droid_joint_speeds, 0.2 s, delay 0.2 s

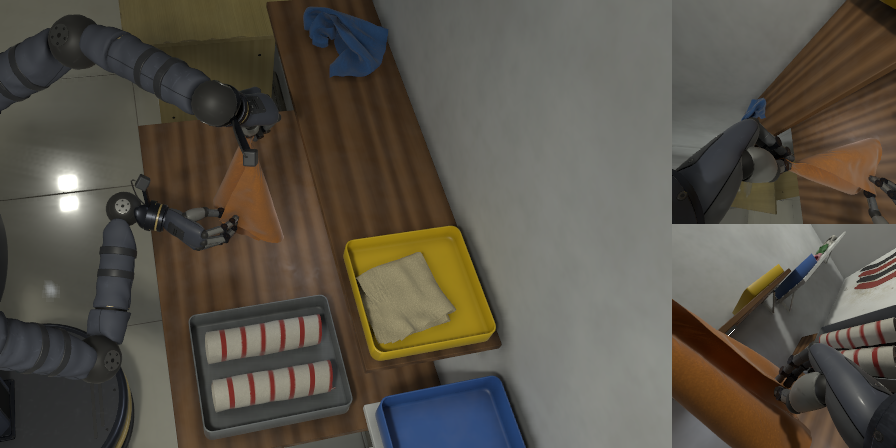R joints 37 2 -65 100 -48 -98 153, 583 19 1099, 94 28 -17, 29 -96 0, 3, tips 15 38 124, 21 56 125, 4 56 125, -13 51 121, -27 53 109. L joints 126 -2 -110 51 90 -98 57, 630 50 1334, -11 29 -95, -94 -34 0, 0, tips 12 -44 124, 22 -51 126, 5 -51 127, -12 -47 121, -27 -49 110. Torso joints 777. Base. Camera 442 -819 2424, 23 50 -84, 96 -24 12

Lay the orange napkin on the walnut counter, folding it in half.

[0.00, 0.00, 0.00, 0.00, 0.00, 0.00, 0.00, 0.99, 0.002, 0.016, -0.003, 0.000, -0.008, -0.003, 0.000, -0.005, 0.000, 0.000, 0.000, 0.000, 0.000, 0.000, 0.000, 0.00, 0.00, 0.00, 0.00, 0.00, 0.00, 0.00, 1.00, 0.000, 0.000, 0.000, 0.000, 0.000, 0.000, 0.000, 0.000, 0.000, 0.000, 0.000, 0.000, 0.000, 0.000, 0.000, 0.000, 0.000, 0.000, 0.00]
